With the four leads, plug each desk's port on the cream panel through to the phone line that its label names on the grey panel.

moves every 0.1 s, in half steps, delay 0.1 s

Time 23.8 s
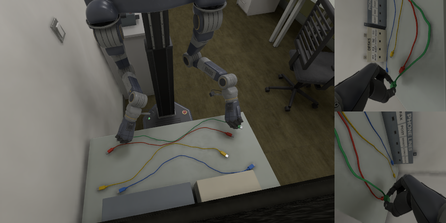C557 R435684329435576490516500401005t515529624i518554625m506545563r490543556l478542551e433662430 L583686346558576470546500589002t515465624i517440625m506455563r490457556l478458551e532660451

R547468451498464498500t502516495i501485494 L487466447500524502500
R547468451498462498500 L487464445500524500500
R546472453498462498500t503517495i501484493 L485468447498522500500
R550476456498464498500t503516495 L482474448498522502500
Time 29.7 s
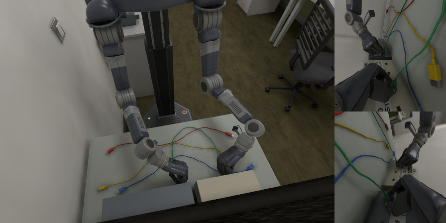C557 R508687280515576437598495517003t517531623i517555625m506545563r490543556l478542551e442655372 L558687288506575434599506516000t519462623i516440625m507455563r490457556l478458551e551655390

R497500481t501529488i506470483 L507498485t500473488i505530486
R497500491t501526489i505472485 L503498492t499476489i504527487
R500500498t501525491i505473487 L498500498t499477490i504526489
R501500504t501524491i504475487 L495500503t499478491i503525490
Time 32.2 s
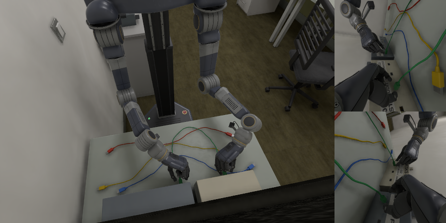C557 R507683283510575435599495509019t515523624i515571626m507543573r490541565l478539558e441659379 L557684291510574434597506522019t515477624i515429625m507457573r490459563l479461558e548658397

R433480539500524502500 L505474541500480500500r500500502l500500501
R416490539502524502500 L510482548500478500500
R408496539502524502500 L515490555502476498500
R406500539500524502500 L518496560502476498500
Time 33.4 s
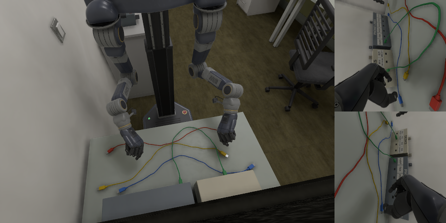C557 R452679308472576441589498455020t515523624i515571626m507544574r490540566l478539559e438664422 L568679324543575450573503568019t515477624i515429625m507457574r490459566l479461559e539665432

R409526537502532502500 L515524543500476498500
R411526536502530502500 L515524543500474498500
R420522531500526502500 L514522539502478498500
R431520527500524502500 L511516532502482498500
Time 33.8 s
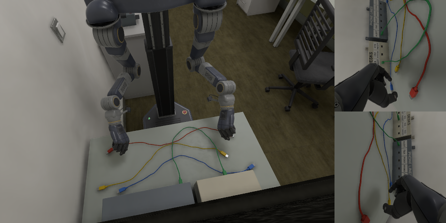C557 R429685318457576451575499434020t515523624i515571626m507544574r490540566l478539559e441661432 L572685335553575462558501582019t515477624i515429625m507457574r490459566l479461559e536663444

R450514520500518502500 L508512524500486498500
R469508513500510500500 L505508517500492500500
R487504508502504500500 L505504509500496500500
hold
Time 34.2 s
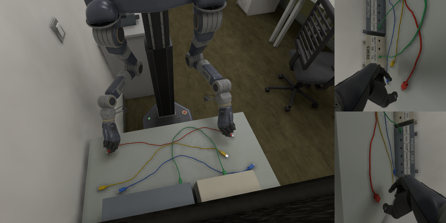C557 R417689322451576457566499424020t515523624i515571626m507544574r490540566l478539559e444660435 L574688341557575468549500587019t515477624i515429625m507457574r490459566l479461559e535661450

L500500502
hold
R500500500
R498508500 L500506502
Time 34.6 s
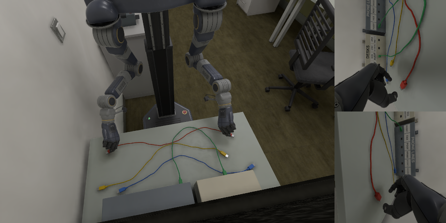C557 R417689322450576457565500424020t515523624i515571626m507544574r490540566l478539559e444660435 L574689341558575468548500588019t515477624i515429625m507457574r490459566l479461559e535661450

R498516500 L502516502
R498524500 L502526502
R498530500t500504500i500495500 L502532500t500498500i500503500
R500528500498500502500t500503500i500495499m500500499 L502530502t500497500i500504500
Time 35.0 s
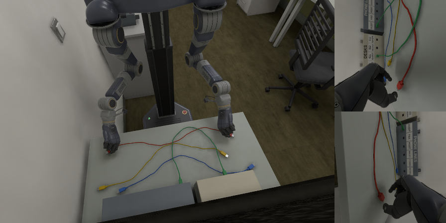C557 R416693322450576458565500424019t515523624i515571626m507544574r490540566l478539559e444660435 L575693341558575468548500588019t515477624i515429625m507457574r490459566l479461559e535661451

R500522502t501509499i501490498m500500498r500500498l501500498 L500524502t500497501
R500516502t500501500i500497500m499500500r499500500l501500500 L500516502t500498500i500503499l500499500
R500510502t501505499i501494499m500500499r500500499l500500499 L500508502t500499500i500501500
Rt499498501i499504501m500500501r500500501l500500501 L500504502t500496499i500505499
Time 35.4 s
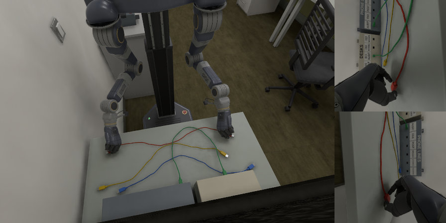C557 R416698322450575457565500424010t515529624i516564625m506544573r490540565l479539559e443660436 L575698341558575468548500588013t516473624i515433625m507457574r490459566l478461559e535660451

Rt500497501 Lt499500500i500500501
Ri499505501 Lt500496499i500503499
Rt500504500i500497500 Lt500499501i500501501
Rt500506500i500495500 Lt500498501i500503501
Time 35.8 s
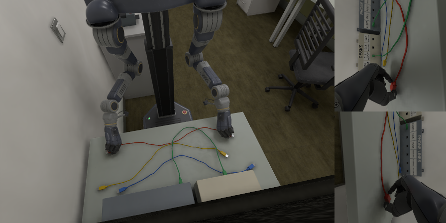C557 R416698322450575457565500424013t515527624i515566625m506544574r490540566l479539559e443660436 L575698341558575468548500588011t515472624i515435625m507457574r490459566l478461559e535660451

Ri501494500 Lt500498501i500503501
Rt501505500i501494500 Lt500495500i501506500
Rt501505500i501493500 Lt500495500i501507500
Rt500501500 Lt500495500i501507500
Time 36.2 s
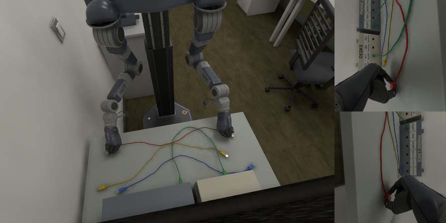C557 R416698322450575457565500424005t515533625i515562626m506544574r490540566l479539559e443660436 L575698341558575468548500588006t515468625i516439626m507457574r490459566l478461559e535660451

Rt500506498i501492497m500500499r500500499 Lt500496499i500506498
Rt501513495i502486494m500500497r500500497l500500497 Lt501489496i502512495m500500498r500500498l501500498
Rt502519493i503483493l501500497 Lt501487495i502512494m500500497r500500497
Rm500500497r500500497 Lt500491497i501507497m500500497l501500497
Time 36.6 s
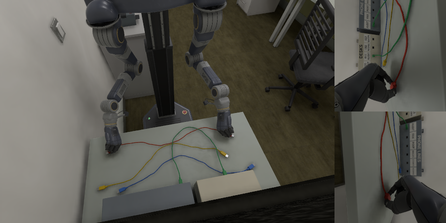C557 R416698322450575457565500424002t515534624i516559626m506544572r490540564l479539558e443660436 L575698341558575468548500588003t515467625i516442626m507457573r490459564l479461558e535660451

Rt502517494i503482493m500500497r500500497l501501498 Lm500500497r500500497
Rm500500497l500500498 Lt501492498m500500497r500500497l500500498
Rm500500497r500500497l500500498 Lm500500497r500500497l500500498
Rm500500497l500500498
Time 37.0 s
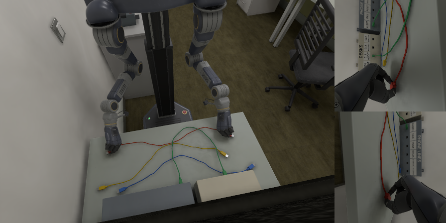C557 R416698322450575457565500424002t515535624i516559626m507544569r490540561l479540555e443660436 L575698341558575468548500588003t515467624i516441625m507456569r490459561l479460555e535660451

R500494502m500500497r500501497l500501498 L500490502m500500497r500499497l500499498
R500484500 L498482500
R505468493500496500500t502514495i503485495m500500497r500501498l500501498 L497470495500504502500
R511458484500492498500t501509497i501490497 L492460487500508502500m500499498r499499499l500499499
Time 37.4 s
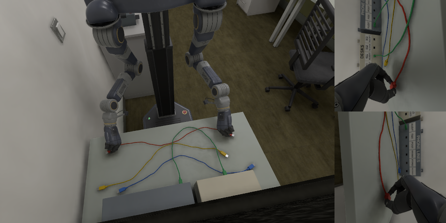C557 R416697322450575457565500424002t515535624i516559625m507544566r490541558l479540553e443660436 L575696341558575468548500588003t515467624i516441625m507456566r490459558l479460553e535660451

R521450471500486498500t501507498i501492498m500501498r499501499l500501499 L483450471500514500500
R532446457500478498500 L475446455498518500500
R540444444498470498500t501508498r500502499 L471446444498524502500
R545448437498466498500 L464448437500528502500
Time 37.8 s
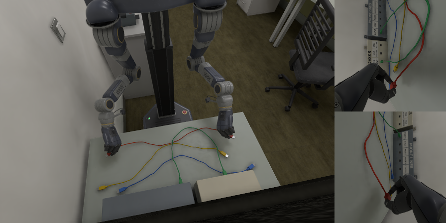C557 R423685313457576451575499434003t515534624i516560626m507545563r490542557l478542551e441662428 L570685333553575461558501581004t515467624i516441625m507455564r490458557l478459552e537663444

R549456437500466498500t501509498i501491497r500501500 L458454434500530502500
R554466444500464498500t502511497i502489496 L452464437498532502500
R557480453498464498500t502513496i502487496 L443478442498532502500i501508498r500499499
R560492459499464496500t502515495i502486495 L436492447498532502500
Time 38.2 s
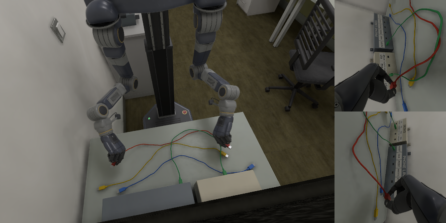C557 R434676300473576441590498456003t515534624i516559626m507545563r490543556l478542551e438665409 L560676318542576449576502565004t515467624i516441625m507455564r490458557l478459552e540665428

R565504464499464496500t502513496i502488496r500500499 L430502448498532502500
R568510467498464498500t501508498i501492498 L423510449497532504500
R566514468498466498500 L423514451497532504500
R564514470500466498500i501492497 L427514453498532502500t501490497i501510497l500500499
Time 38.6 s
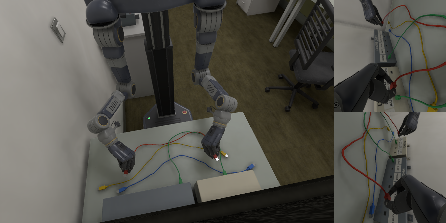C557 R448677292489576436598496479003t515534624i516560626m507545563r490543556l478542551e436664398 L546677307529576441588504548004t515467624i516441626m507455564r490457557l478459552e542664417

R558514471500468498500r500500501 L434516457498530502500t502489496i502511496m500500499
R549516472498472498500t501509497i501491497 L448518459498526502500t502487496i502513495
R535522473498476498500i501492498 L467522466498520502500t502485495i503514494
R522524475498482498500 L482522473498514502500t502484494i503515494
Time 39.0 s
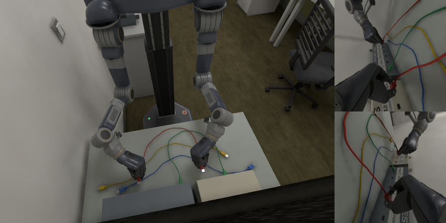C557 R462682284507576435600495505003t515534624i516560626m507545563r490543557l478542551e436661387 L530682295513575435597505525003t515467624i516442625m507455563r490457556l478459551e542662406

R512522480500488498500t501508498e489488470 L495522479498510502500t501485495i502514495r500500499
R505520485500492498500 L502520486498508500500t501491498i501509498
R500514490500494500500 L504514490t501493498i501507498
R501508494 L501508494500502500500
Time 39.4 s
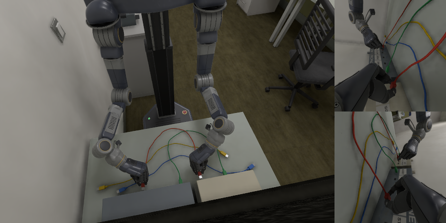C557 R465687279514576436599493514003t515534624i515560626m507545563r490543557l478542551e434659381 L528687290508574434598506518003t515466624i516441626m507455563r490457556l478459551e543660401

L502502498r500500501
hold
hold
hold
R500496498 L500500498502502500500
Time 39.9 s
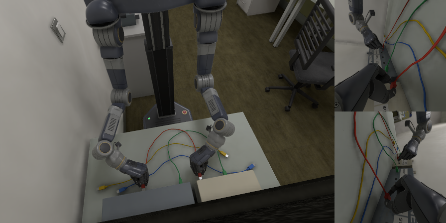C557 R465688279514576437599494515003t515534624i515560626m507545563r490543557l478542551e434658379 L529687290507574434598506517004t515467624i516441626m507455563r490457557l478459551e543660400

R503496494 L501500494
R503496492 L501498494502500500500
R503496494 L501498494
R503496494 L501498494
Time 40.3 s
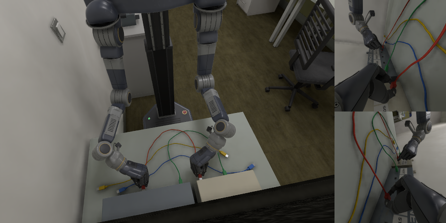C557 R465687277514576437599494515003t515534624i515560626m507545563r490543557l478542551e434658378 L529688288507575435598506517004t515467624i516441626m507455563r490457557l478459551e544659398

R501498494 L503498494
R501498494 L503498494
R501498494 L501498494
R501498494t500509497i502489496
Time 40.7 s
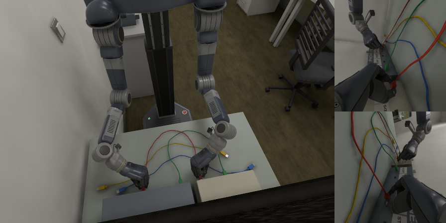C557 R465687276514576437599494515003t515534624i515560626m507545563r490543557l478542551e434657377 L529687287507575435598506517004t516467624i516441626m507455563r490457557l478459551e544658396

R501498496498500500500t500511497i502488496r500500499 Lt501491498i501508498
Rt500513496i502486495 Lt501490497i501510497
Rt500515495i502485495 Lt501488497i501512496r500500499
Rt501517494i503484494 Lt501487496i502514495
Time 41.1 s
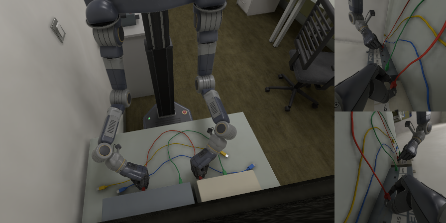C557 R465687276515576436599494515003t516534624i516559626m507545563r490543556l478542551e434657376 L529687286507576435598506517003t516467624i516441626m507455563r490457557l478459551e544658396

R501500496i503483494 L502500498t501484495i502516494
R501500492t500517494i503482493 L503500494t501483494i503517493
R500498490t500516494 L506498491
R498496486 L506498489500500500500
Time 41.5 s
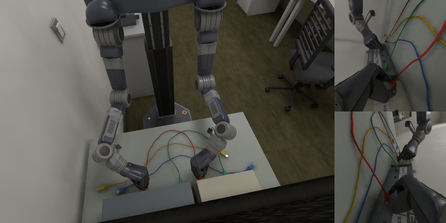C557 R466687275515576436599494515002t516535624i516559626m507545563r490543556l478542551e434657376 L529688286506576435598506517003t517466624i516442625m507455563r490457556l478459551e544658396

R499498484 L506498489
L506500489
hold
hold
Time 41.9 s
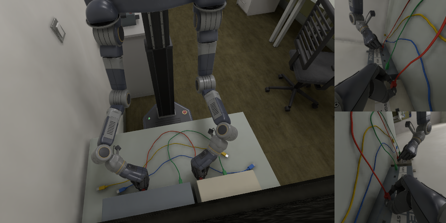C557 R466687274515576437599494516002t516535624i516559625m507545563r490543556l478542551e434656374 L530687285506576435598506516002t517465624i517441625m507455563r490457556l478459551e544657394

L503498494
R498498489t500520493i504479492 Lt500481493i503521491
R499498484t501530487i506470485 L506498489t502471487i505530485
R497498479t501531485i505468483 L507500485t502469486i502532483
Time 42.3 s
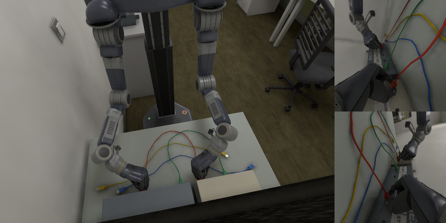C557 R465687274515576437599494516002t517535624i517559626m507545563r490543556l478542551e434656374 L530687285506576435598506516002t517466624i520442626m507455563r490457556l478459551e544657394

R498498477t501531485 L507500483
R499498471 L510498477
R497498467 L513498472
R497500469t502531485 L515498468
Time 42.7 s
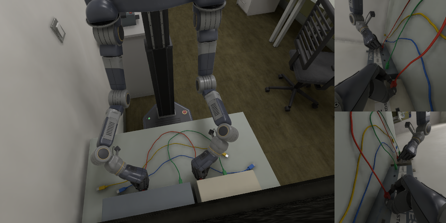C557 R465687273515576437599493516001t517536624i517559626m507545563r490543556l478542551e434655372 L530687284506576436599506516001t518465624i517442625m507455563r490457556l478459551e545656392

R497498471
hold
hold
L515496470
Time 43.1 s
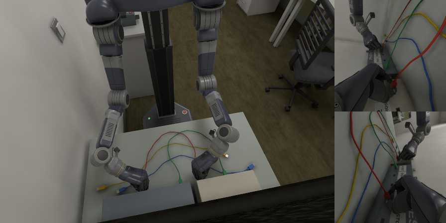C557 R465687272516577438598493516001t518537624i517560626m507545563r490543556l478542551e434654371 L530687284505577436599506515001t519465624i517442625m507455563r490457556l478459551e545656391

L515494468
L517498470
R497500471 L521500473
L519502473
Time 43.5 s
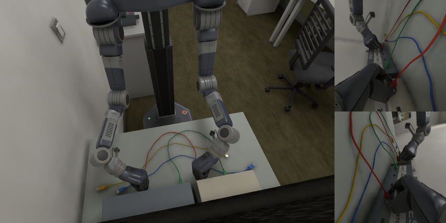C557 R465687272516577438598493517001t518537624i517560626m507545563r490543556l478542551e434654371 L530687283505577436599506515001t518464624i517441625m507455563r490457556l478459551e545655390

L515504470496496499500
L511502469
L509498469
L513498470
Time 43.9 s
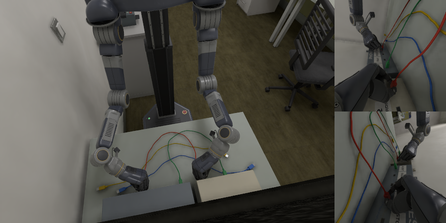C557 R465687272516576438598493517001t518537623i517560626m507545563r490543556l478542551e434654370 L530687283505577436599506515001t519464624i517441625m507455563r490457556l478459551e545655390

L515498470
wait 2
R499500480t501528487i504469485 L512498480t500473488i505530485
R502500490t501526489i504471487 L506498491t500475489i504528486
R502500498t501524490i504473488 L500500498t500476490i504527488
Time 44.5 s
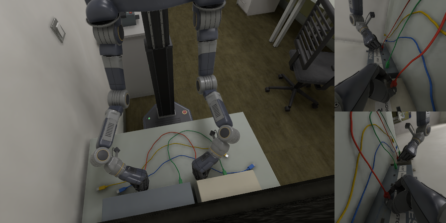C557 R465687272516576438598493517001t518537623i517560626m507545563r490543556l478542551e434654371 L530687283505577436599506515001t519464624i517441626m507455563r490457556l478459551e545655390

R503500507i503474488 L497500506t500477491i504526489
R503500505t501524490i504475489 L497500506t501478491i504525489
Rt502523491i504476490 Li504524489
Ri503477490
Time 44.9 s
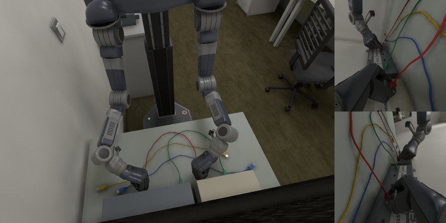C557 R466687273515576436599494515002t516535624i517559626m507545563r490543556l478542551e434656374 L530687284506576435599506516002t516465624i516442626m507455563r490457556l478459551e544657393

Lt502481493i503520492r500499500
Lt501488496i501512495m500499499l500499500
Lt502490497i502510497
Rt502512496i502488496 Lt501495499i501505499
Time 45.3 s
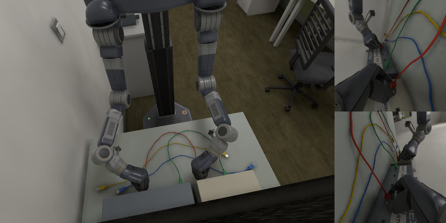C557 R466687273515576436599494515002t515535624i516559625m507545563r490543556l478542551e434656374 L530687284506576435598506516003t516466624i516442625m507455563r490457556l478458551e544657394

Rt501500500i500499500 Lt500499500i500501500m500501501r500501500l500501500
Rt500499500i500501500 Lt500501500i500499500
Rt500498500i500503500 Lt500502499i499498499
Rt500497500i499504500 Lt500503499i499497499
Rt500496500i499505500m500500502r500499502l500499501 L500498502t500504500i499495500m500500502r500501502l501500501
